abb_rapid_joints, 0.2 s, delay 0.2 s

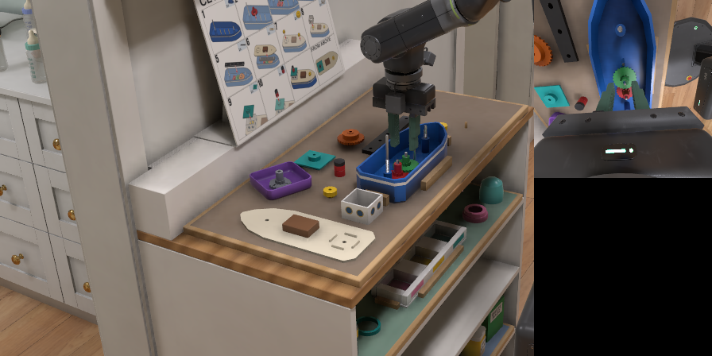R joints 17 27 93 0 60 81, 460 -190 86, 0 0 -100, -99 14 0, 29. Torso joints 366. Base. Camera -49 1303 857, 43 -77 -47, -89 -44 -8
MoveAbsJ [17.0,27.0,92.8,0.1,60.3,81.1], vmax, fine, tool0;
g_MoveTo 29.2;
Set_torso [366.5];
Set_base [0.0,0.0,0.0];

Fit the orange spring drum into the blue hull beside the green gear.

MoveAbsJ [19.1,35.7,78.2,0.1,66.3,78.9], vmax, fine, tool0;
g_MoveTo 48.8;
Set_base [0.0,0.1,0.0];
